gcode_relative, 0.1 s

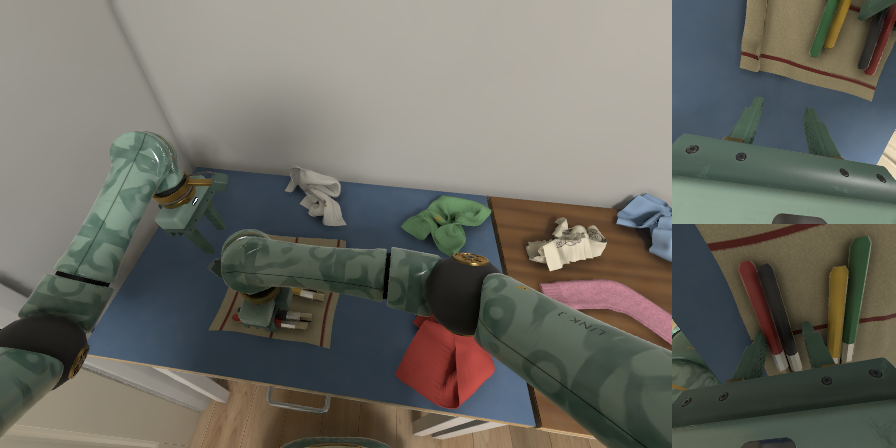R 369 124 794, 1 0 -100, 99 -16 1, 43. L 506 255 866, -3 -21 -98, -99 16 0, 50. Base. Head 0 52. Camera 136 0 1383, 62 0 -79, 0 -100 0

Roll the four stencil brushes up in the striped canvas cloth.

T1 G91 G1 X-0.2 Y0.0 Z-0.3 A0.0 B0.0 C0.0 S41.6
